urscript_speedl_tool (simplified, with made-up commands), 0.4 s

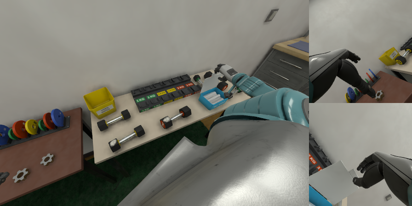R 387 401 574, 12 71 69, -40 -60 69, 26, tips 16 28 124, 21 68 125, 4 70 125. L -446 436 17, -10 67 74, 9 75 -66, 96, tips 15 12 123, 21 -106 124, 4 -106 125. Base. Head -43 49. Camera 622, 0 75 66, 100 0 0

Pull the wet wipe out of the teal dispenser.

right: speedl(in_tool([0.029, -0.133, 0.079, 0.61, -0.18, -0.29]), a=5)
right: rq_move(171)
right: set_thumb([-0.001, -0.009, 0.001])
right: set_index([0.000, 0.006, 0.000])
right: set_middle([0.000, 0.000, 0.000])
left: speedl(in_tool([0.000, 0.000, 0.000, 0.00, 0.00, 0.00]), a=5)
left: rq_move(0)
left: set_thumb([0.000, 0.000, 0.000])
left: set_index([0.000, 0.000, 0.000])
left: set_middle([0.000, 0.000, 0.000])
set_base([0.000, 0.000, 0.000])
set_head([0.00, 0.00])
